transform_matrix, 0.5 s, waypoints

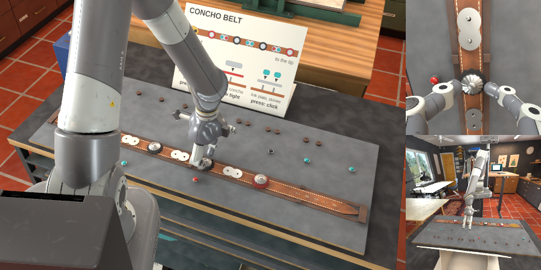R 427 -189 49, 0 0 -100, 92 -39 0, 33, tips 0 -29 176, 30 124 157, 0 27 178, -30 125 157. Base. Camera -344 -231 958, 69 5 -73, 7 -100 1
matrix: 0.394 0.919 -0.004 0.427 0.919 -0.394 -0.001 -0.189 -0.002 -0.003 -1.000 0.049; gripper: 0.033; thumb: 0.000 -0.029 0.176; index: 0.030 0.124 0.157; middle: 0.000 0.027 0.178; ring: -0.030 0.125 0.157
base: 0.000 0.000 0.000

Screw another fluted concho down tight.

matrix: -0.674 0.738 0.002 0.426 0.738 0.674 -0.002 -0.187 -0.003 0.000 -1.000 0.049; index: 0.030 0.125 0.157
